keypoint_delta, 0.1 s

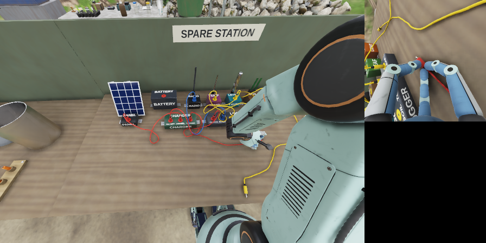R 383 569 289, 70 69 16, -68 72 -15, 8, tips 0 -18 147, 9 2 144, -8 2 144. Base. Head -3 54. Camera 581, 0 81 58, 100 0 0

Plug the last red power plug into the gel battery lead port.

R496493503496506499506494501t500501500i489500495m510499495 E500499
